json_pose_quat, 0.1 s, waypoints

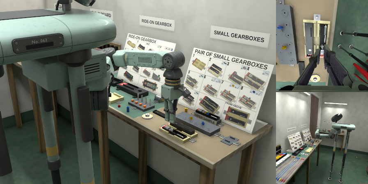R 542 -92 75, -2 -3 -100, -100 -5 3, 10. Base. Camera -261 -836 628, 59 71 -37, 77 -64 -1
{"arm": {"position": [0.542, -0.092, 0.075], "rotation": [0.019, 0.724, -0.689, 0.001], "gripper": 0.010}, "base": [0.000, 0.000, 0.000]}

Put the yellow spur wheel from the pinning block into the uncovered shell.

{"arm": {"position": [0.542, -0.079, 0.081], "rotation": [0.013, 0.725, -0.689, -0.002], "gripper": 0.011}, "base": [0.000, 0.001, 0.000]}
